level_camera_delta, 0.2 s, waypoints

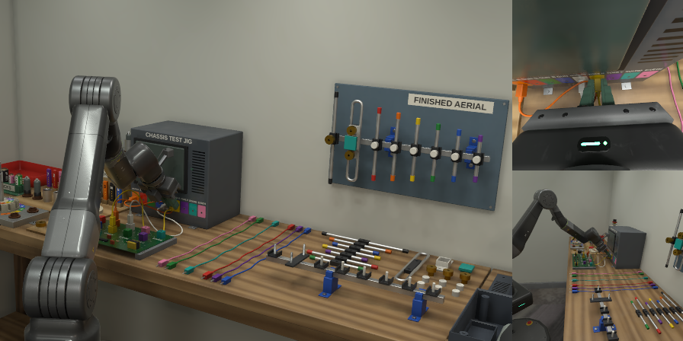R -225 580 1904, 33 74 58, 87 0 -49, 12. Base. Camera 644, 1 24 97, 100 -4 0

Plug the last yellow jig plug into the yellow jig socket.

R500500500500500500515 B500500500
